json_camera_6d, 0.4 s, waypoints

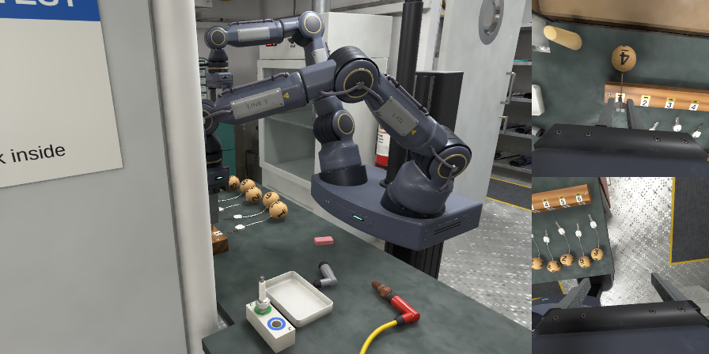R -152 -225 1177, 2 95 32, -49 -27 83, 110. L -125 87 799, 1 94 33, -54 -27 80, 21. Camera 1322, -2 -95 -32
{"right": {"position": [-0.152, -0.225, 1.177], "rotation": [-0.871, 0.174, -0.459, -0.491, -0.274, 0.827], "gripper": 0.110}, "left": {"position": [-0.125, 0.087, 0.799], "rotation": [-0.840, 0.189, -0.508, -0.542, -0.267, 0.797], "gripper": 0.021}}

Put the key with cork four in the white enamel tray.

{"right": {"position": [-0.152, -0.225, 1.177], "rotation": [-0.871, 0.173, -0.460, -0.491, -0.275, 0.827], "gripper": 0.110}, "left": {"position": [-0.134, 0.088, 0.793], "rotation": [-0.843, 0.172, -0.510, -0.538, -0.266, 0.800], "gripper": 0.000}}
